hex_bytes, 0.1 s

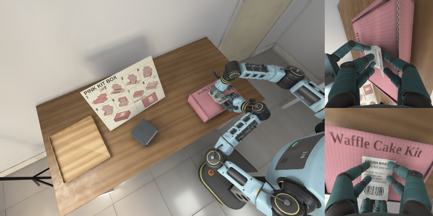R 354 799 476, -1 100 1, 75 0 67, 36, tips 19 -26 131, 19 26 131, -19 26 131, -19 -26 131. L 394 783 409, -32 71 63, 25 70 -67, 19, tips 19 17 131, 19 -18 131, -19 -17 131, -19 19 132. Base. Camera 898, 1 91 42, 100 -1 0

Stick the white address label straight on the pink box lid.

800800800800800800AB88008008008008008008008008008008008007F98147E0800800800D1F80080080080080080080080080080080D806800800800
